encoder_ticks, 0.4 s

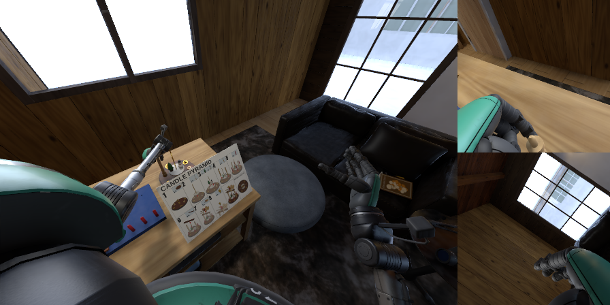R joints -18 11 -5 126 24 -6 76, 468 -139 465, 64 75 16, 75 -65 10, 96, tips 15 -12 123, 21 106 124, 4 106 125, -13 107 122, -28 104 102. L joints 25 32 -1 53 -13 -72 114, 475 616 167, 32 15 -93, 43 -90 0, 16, tips 15 -25 125, 15 -68 126, 7 -43 66, -10 -40 59, -22 -40 54. Torso joints 435. Base. Head 22 43. Camera 78 31 766, 68 27 -68, 37 -93 0
1845,2169,1991,3479,2325,1981,2912,96,15,-12,123,21,106,124,4,106,125,-13,107,122,-28,104,102,2333,2406,2042,2653,1906,1224,3342,16,15,-25,125,15,-68,126,7,-43,66,-10,-40,59,-22,-40,54,435,0,0,2048,2298,2536

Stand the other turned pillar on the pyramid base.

1844,2169,1991,3479,2325,1981,2912,96,15,-12,123,21,106,124,4,106,125,-13,107,122,-28,104,102,2329,2408,2044,2663,1908,1217,3339,17,15,-24,124,14,-69,126,6,-43,73,-10,-40,63,-22,-40,58,435,0,0,2048,2298,2536
